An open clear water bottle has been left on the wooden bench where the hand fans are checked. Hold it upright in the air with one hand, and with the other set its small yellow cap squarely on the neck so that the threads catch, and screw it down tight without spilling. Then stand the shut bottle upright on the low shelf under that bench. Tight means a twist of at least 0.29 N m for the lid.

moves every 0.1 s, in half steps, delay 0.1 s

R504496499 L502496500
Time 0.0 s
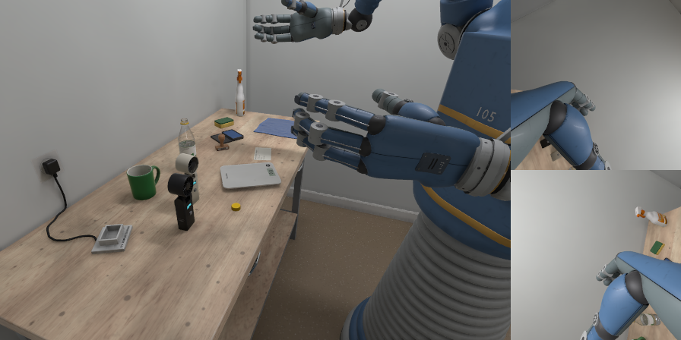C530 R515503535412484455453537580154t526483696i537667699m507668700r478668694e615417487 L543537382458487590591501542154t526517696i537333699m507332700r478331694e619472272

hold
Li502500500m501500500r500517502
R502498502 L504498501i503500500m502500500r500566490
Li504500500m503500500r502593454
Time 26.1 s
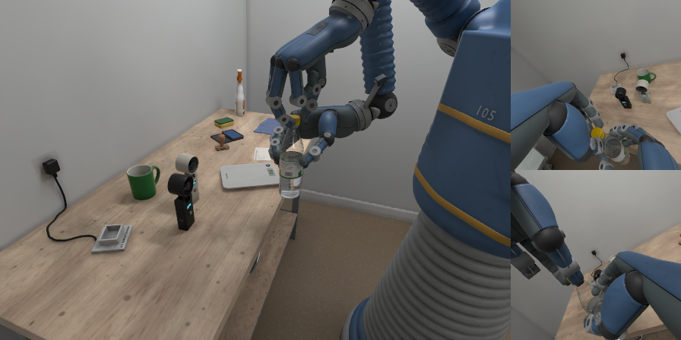C530 R524581412451542424416501555050t527536698i536611699m507612699r478608693e575456469 L524554413500600499597500525019t527447697i542401699m511404699r482432590e597449323

R502496500500496502500 L502496500504586501500
R504496499502496502500 L504496499504588499500e502580382
R502496500502496502500 L502496500504586499500
R502496500502494500500 L502496500504582501500
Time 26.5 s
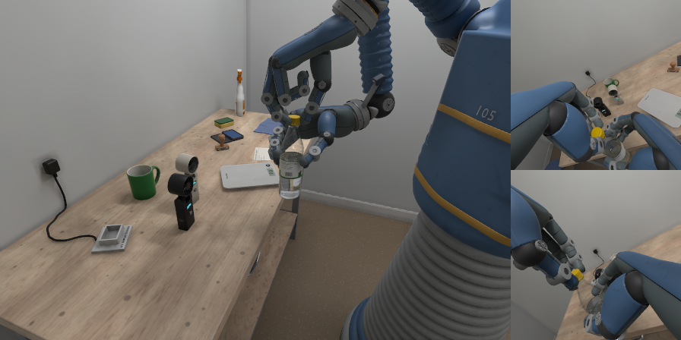C530 R524581412452542423415500553050t528536698i536611699m507612699r478608693e575457469 L524554413500600499598500481019t528448697i542401699m511405699r482432590e599455309

L500496500504576501500
R502496502500494500500t498518496r501498500 L500496502504574501500e490584445
R503496504 L501496504504568501500t496471490i498517495m500510496r500499499e479598455
L500496502504548501500
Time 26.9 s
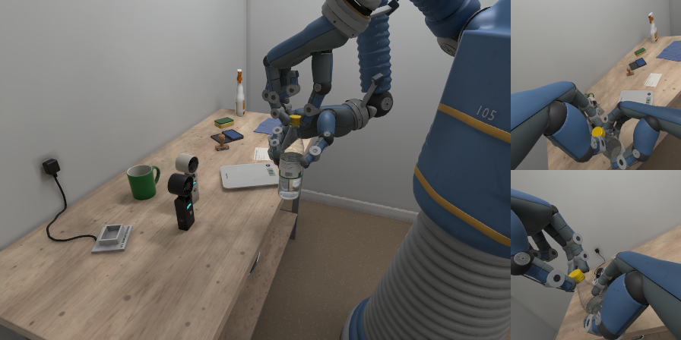C530 R524581412454542422414500551051t528535698i536611699m507612699r478607693e575456471 L524554412500600499576499435018t534448697i541399700m511408698r482432590e598470294

Lt492472490i498518494m500507497
L502496502502510500500t490472490i498519494
Lt488473490m500506497
L505496503
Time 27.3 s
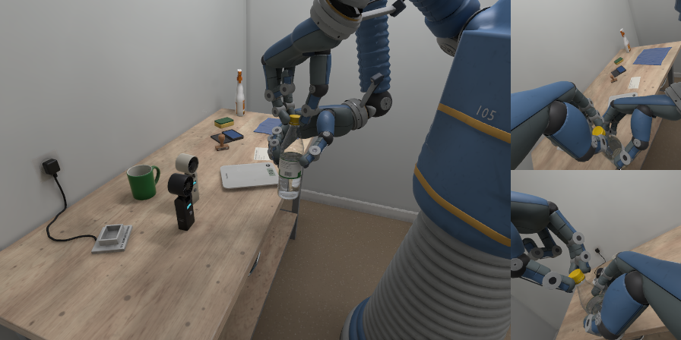C530 R524581412454542422414500551050t528535698i536611699m507612699r479607693e575456470 L524555412500600501565501424017t536447697i542399700m511409698r481431590e598475292

hold
Lt493486496i499510497m500503499
Lt501500500i499500500m500501500
Rt496519496i501490498 Lt500501500i500499500m500499500
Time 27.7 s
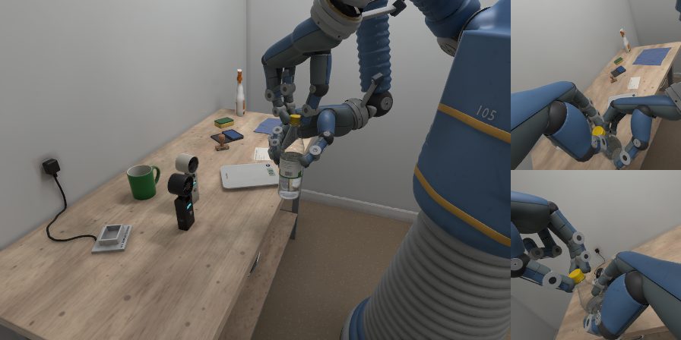C530 R524581412454542422414500551050t528535698i536610699m507612699r479606693e575456470 L524554412500600501565500424018t537447697i542398700m511409698r481431590e597475292

Lt498502500i500498500m500497500
Lt497503500i500497500m500495500
Lt494508500i500493500m500485501r500502504
Lt491510500i500495499m500483501r500504509
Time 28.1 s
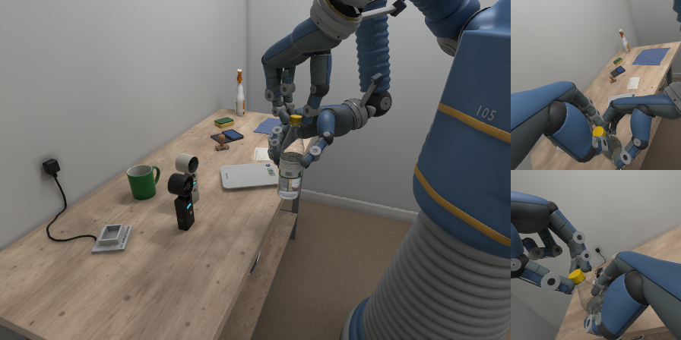C530 R524581412455542421413500550051t526535698i537610699m507612699r479608693e575456471 L524554412500600501564501423025t537451698i542395700m511406698r482431590e597476292

R502496502 Lt490509500i500499499m500488501r500503512
Lt494502501m500497501r500501509
Lt498499500r500500507
L504488501
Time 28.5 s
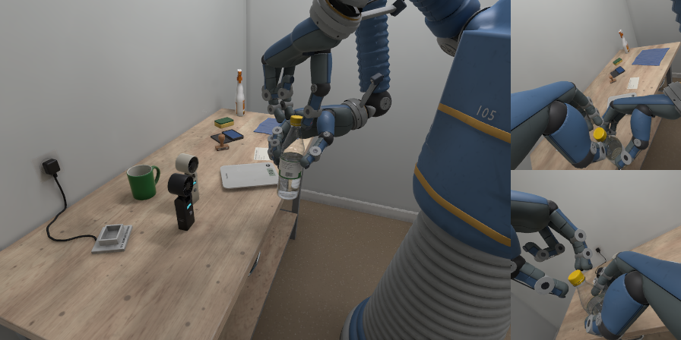C530 R524581412455542421413500550051t525535698i537610699m507613699r479608693e575456471 L524554412500600501564501423043t527460698i542392699m511391699r482435602e597476292

Rt500518496r500496499 L504470499500500502500t500499500r500501503
R507512505 L507452497505500505500t499500500
R516540509500502500500 L511444492510500510500r500500501
R527572515500506500500e461586475 L513444485517500513500
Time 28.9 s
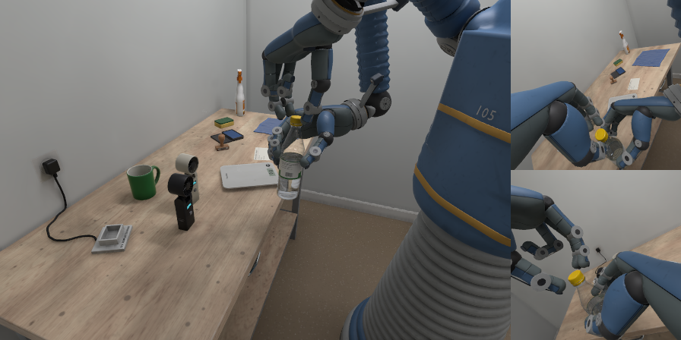C530 R524581412455542421413500549051t526535698i537610699m507613699r479608693e575456471 L524551412499600501564502423040t527458698i542392699m511392700r482436606e598475291

R534596520500508500500e453618466 L517450481519500517500
R537610522500510500500e451636467 L519458474521498516500
R539616523500510500500e454644472 L523464469522500518500
R541616525500510500500e463648474 L526470463524500518500
